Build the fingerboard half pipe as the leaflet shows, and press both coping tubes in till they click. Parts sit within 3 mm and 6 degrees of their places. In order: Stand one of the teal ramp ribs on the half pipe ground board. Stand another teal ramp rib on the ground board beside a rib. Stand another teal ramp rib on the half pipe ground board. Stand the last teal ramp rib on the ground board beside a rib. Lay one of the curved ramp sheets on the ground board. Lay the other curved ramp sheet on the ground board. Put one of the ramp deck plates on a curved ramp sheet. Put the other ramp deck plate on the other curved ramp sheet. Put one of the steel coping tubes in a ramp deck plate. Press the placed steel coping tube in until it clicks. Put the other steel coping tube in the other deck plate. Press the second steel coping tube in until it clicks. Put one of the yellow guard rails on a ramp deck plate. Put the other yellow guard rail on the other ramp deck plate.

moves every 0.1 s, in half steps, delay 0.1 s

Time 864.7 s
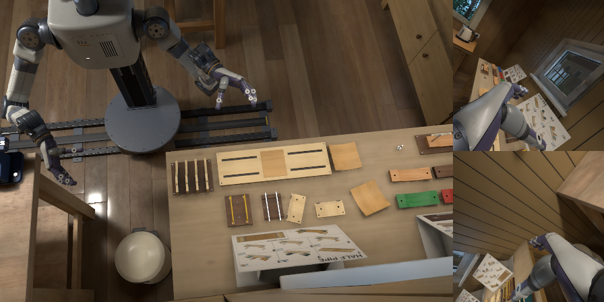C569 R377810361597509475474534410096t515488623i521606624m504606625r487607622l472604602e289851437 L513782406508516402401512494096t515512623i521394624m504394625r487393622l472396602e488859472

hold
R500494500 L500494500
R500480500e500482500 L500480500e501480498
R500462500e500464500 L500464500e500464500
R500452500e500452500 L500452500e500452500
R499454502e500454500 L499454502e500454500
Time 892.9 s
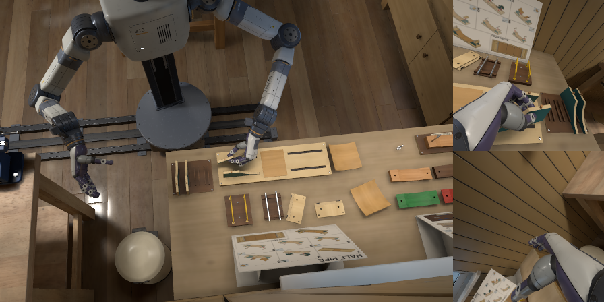C569 R404798347590509457456534417096t515488623i521606624m504606625r487607622l472604602e327834439 L513861387421561490472480594003t516463624i522444625m504445625r487445622l473446609e564811494

L518502507502528501500
L509500505500514500500
L503498503500506500500
L502500501
Lt499481492r500501500
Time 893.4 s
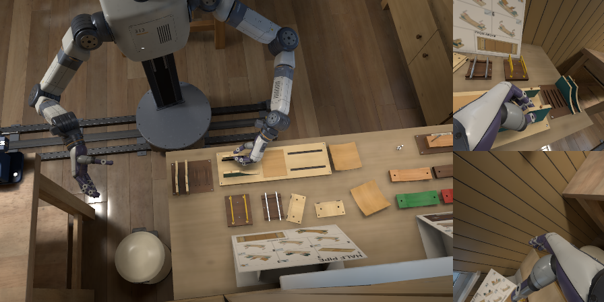C569 R404798347590509457456534417096t515488623i521606624m504606625r487607622l472604602e327834439 L517861390421561507492479597003t516463624i522444625m504445625r487445622l473446609e563814491

hold
hold
hold
L500504497503500500500
L499508494
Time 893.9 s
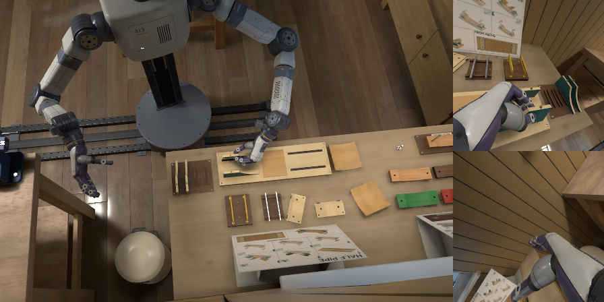C569 R404798347590509457456534417096t515488623i521606624m504606625r487607622l472604602e327834439 L517861390421561507493478597003t515463624i522444625m504445625r487445622l473446609e562814491

L498512493503500500500
L496514492501500498500
L496512492501500498500
L499510492
L502506491
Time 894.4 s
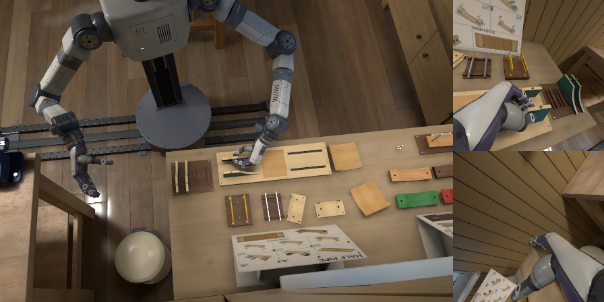C569 R404798347590509457456534417096t515488623i521606624m504606625r487607622l472604602e327834439 L517864388421561509492476597003t515463624i522444625m504445625r487445622l473446609e561815488

L502506491497500500500
L501502498488500498500
L498502509480500496500
L497500519473502495500
L496500520470502499500
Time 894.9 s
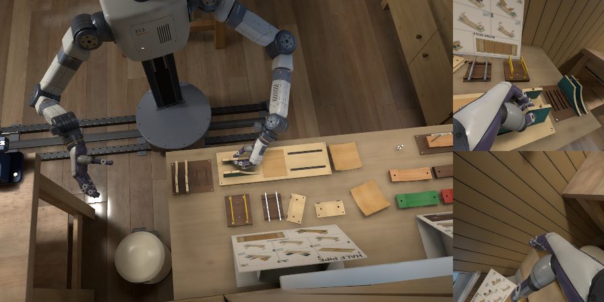C569 R404798347590509457456534417096t515488623i521606624m504606625r487607622l472604602e327834439 L517865388422563503492486599003t516462624i522443625m504445625r487446622l473446609e561817490

L494500516474500500500
L491502511480500502500
L491502508486500504500
L492504506491500505500
L496506505495500506500
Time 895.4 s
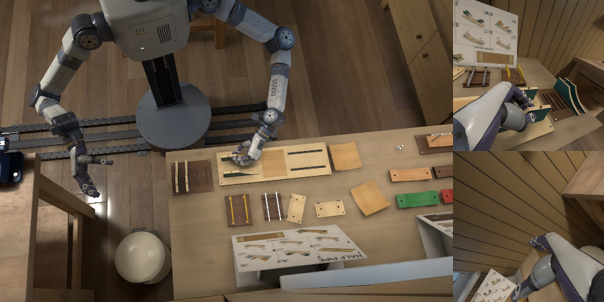C569 R404798347590509457456534417096t515488623i521606624m504606625r487607622l472604602e327834439 L515865391422562492493504600003t516462624i522443625m504444625r487445622l473446609e561822498

L500510503496502507500
L502512501499502507500
L499510502501500506500t498486495i499510496m500504498
L497506500500500503500t499495499i500503499m500501500r500501500
Lt500501500i500499500m500499500r500499500l500499500
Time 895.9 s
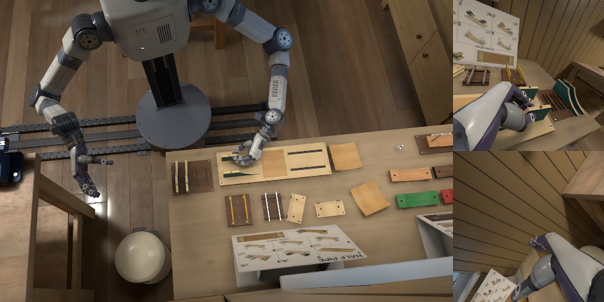C569 R404798347590509457456534417096t515488623i521606624m504606625r487607622l472604602e327834439 L516866391419558490492506600004t515463624i521444625m504444625r487445622l473446609e559825500

Lt500503500i500496500m500497500r500497500l500496500
Lt500504500i500495500m500495500r500495500l500494500
Lt500505500i500494500m500493500r500491500l500491500
Lm500495500l500492501
Lt500502500i499498500r501496499
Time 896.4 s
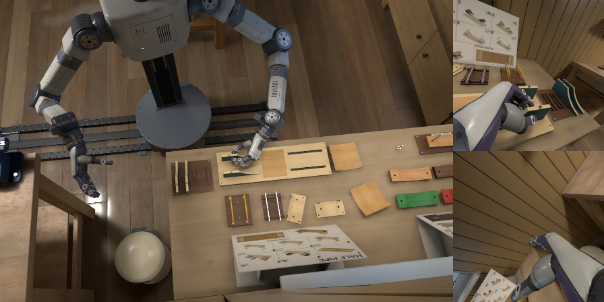C569 R404798347590509457456534417096t515488623i521606624m504606625r487607622l472604602e327834439 L515867391419557491493506600015t515468624i522438625m504438625r487438622l473439609e559825499

Ll500497500
hold
hold
L502496501
L504488501
L509476502
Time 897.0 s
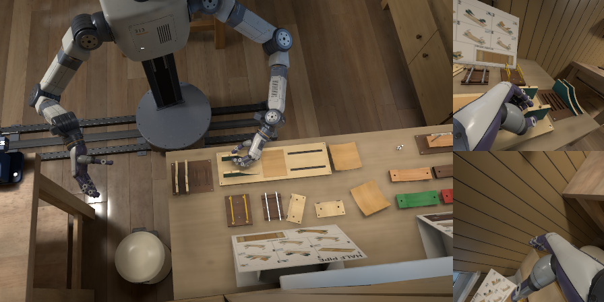C569 R404798347590509457456534417096t515488623i521606624m504606625r487607622l472604602e327834439 L516866391419557491493506600018t515470624i521436625m504437625r488436621l473434609e559825499

L515466504500496500500e518472510
L528456513501488498500
L540450523501478498500
L560448537503466500500
L571448546503458500500
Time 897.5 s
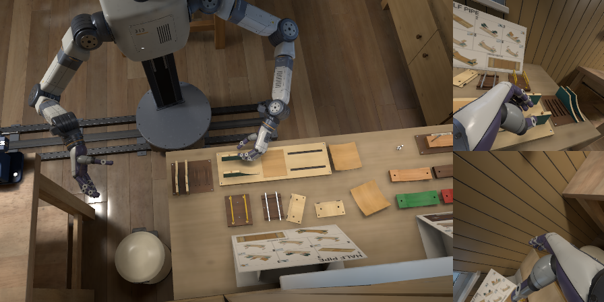C569 R404798346590509457456534417096t515488623i521606624m504606625r487607622l472604602e327834439 L522856394421558482482506598018t515470624i521436625m504437625r488436621l473434609e564817505

L578450550504454498500
L577452548504454498500
L566458542503460500500
L552466535502468501500
L543472530503474503500
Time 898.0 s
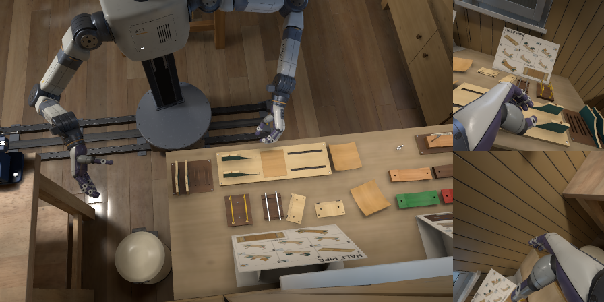C569 R404798347590509457456534417096t515488623i521606624m504606625r487607622l472604602e327834439 L541845405433560456447503585018t515470624i521436625m504437625r488436621l473434609e571796524

L542474527503474503500
L550470531503468500500
L556466536503462500500
L557464537503460500500
L554464535502460501500
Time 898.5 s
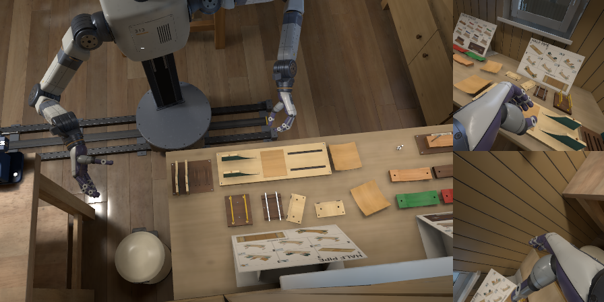C569 R404798347590509457456534417096t515488623i521606624m504606625r487607622l472604602e327834439 L555837413448561441426501567018t515470624i521436625m504437625r488436621l473434609e570787535

L548468530502462501500
L535478521502470501500
L519486511502480501500
L509496505
L504500501500496500500
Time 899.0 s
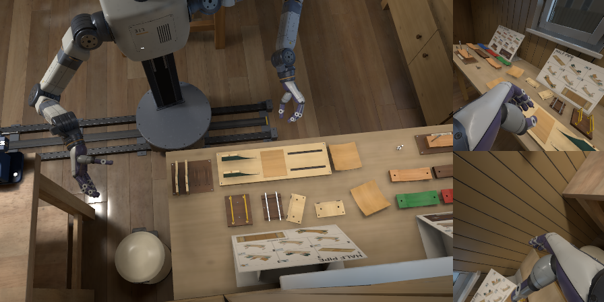C569 R404798347590509457456534417096t515488623i521606624m504606625r487607622l472604602e327834439 L564831418464562430411500546018t515470624i521436625m504437625r488436621l473434609e569779541

hold
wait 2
B500501500
B501506500
B504515500
B506525500
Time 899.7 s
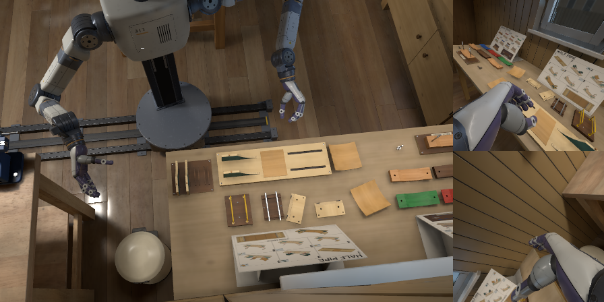C569 R405798347590509457456534417096t515488623i521606624m504606625r487607622l472604602e328834439 L565831418465562430411500545018t515470624i521436625m504437625r488436621l473434609e570779541

B508535500
B511543500
B513551500
L503502500 B513557500
B515562500
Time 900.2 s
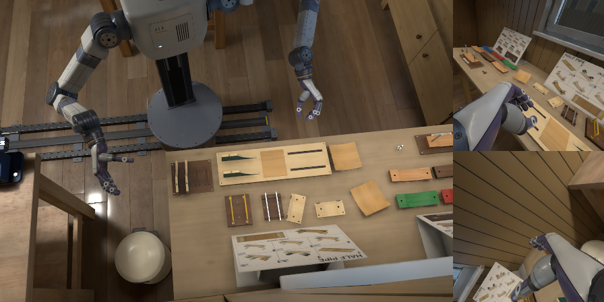C569 R424798349590509457456534417096t515488623i521606624m504606625r487607622l472604602e347834441 L584831420465562430411500545018t515470624i521436625m504437625r488436621l473434609e589779543

B517565500
B517568500
B517570500
B517569500
B516568500
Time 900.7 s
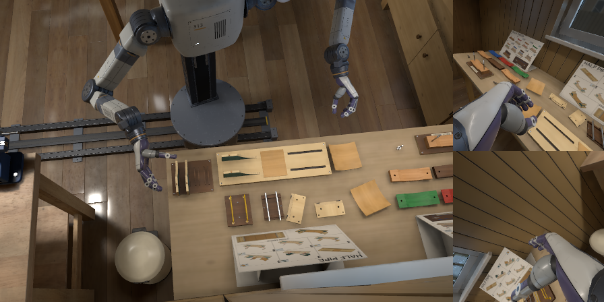C569 R460798352590509457456534417096t515488623i521606624m504606625r487607622l472604602e383834445 L620831424465562430411500545018t515470624i521436625m504437625r488436621l473434609e624779547

B515565500
B515561499
B514554499
B512548500
B510540500
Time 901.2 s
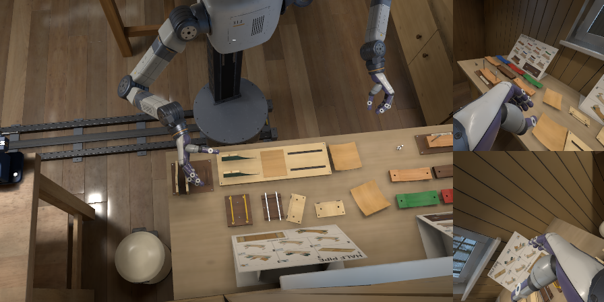C569 R493798356590509456456533417096t515488623i521606624m504606625r487607622l472604602e416834449 L654831427464562430411500545018t515470624i521436625m504437625r488436621l473434609e658779550

B507531500
L496496499500500500500 B505523500
B503513500
L496498499
hold
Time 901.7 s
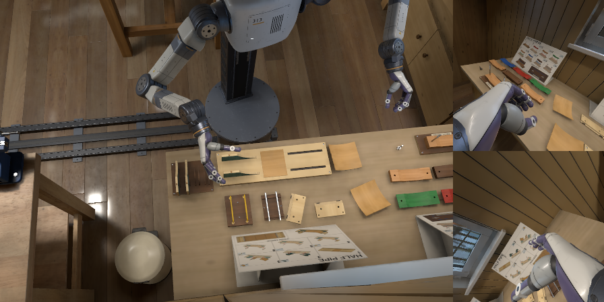C569 R509798358590509456456533417096t515488623i521606624m504606625r487607622l472604602e432834450 L669831429464562430411500545018t515470624i521436625m504437625r488436621l473434609e673779552

hold
hold
hold
hold
hold
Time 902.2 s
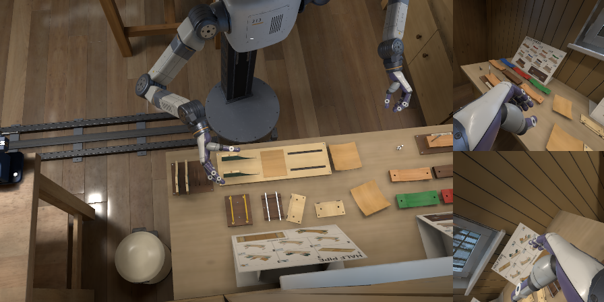C569 R508798358590509456456534417096t515488623i521606624m504606625r487607622l472604602e431834450 L668831429464562430411500545018t515470624i521436625m504437625r488436621l473434609e673779552

hold
hold
R502498501501500498500
R505496504502498491500
R511494509504496483500e496500505
